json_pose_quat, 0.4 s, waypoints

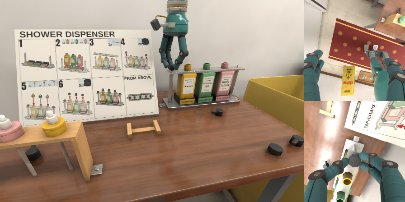R 585 -322 161, 1 1 -100, 100 10 1, 21, tips 0 -20 145, 12 18 147, -12 18 146. L 343 380 352, 0 0 -100, 0 -100 0, 126, tips 0 75 145, 12 -74 147, -12 -74 147. Base. Head -27 27. Camera 190 -42 263, 79 -40 -45, -45 -89 0
{"right": {"position": [0.585, -0.322, 0.161], "rotation": [0.000, -0.672, -0.741, -0.006], "gripper": 0.021, "thumb": [0.000, -0.020, 0.145], "index": [0.012, 0.018, 0.147], "middle": [-0.012, 0.018, 0.146]}, "left": {"position": [0.343, 0.380, 0.352], "rotation": [0.001, 1.000, 0.000, 0.000], "gripper": 0.126, "thumb": [0.000, 0.075, 0.145], "index": [0.012, -0.074, 0.147], "middle": [-0.012, -0.074, 0.147]}, "base": [0.000, 0.000, 0.000], "head": [-0.471, 0.472]}

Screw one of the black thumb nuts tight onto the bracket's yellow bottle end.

{"right": {"position": [0.585, -0.322, 0.160], "rotation": [-0.001, -0.790, -0.612, -0.006], "gripper": 0.004, "thumb": [0.000, -0.002, 0.138], "index": [0.012, 0.003, 0.141], "middle": [-0.012, 0.004, 0.142]}}
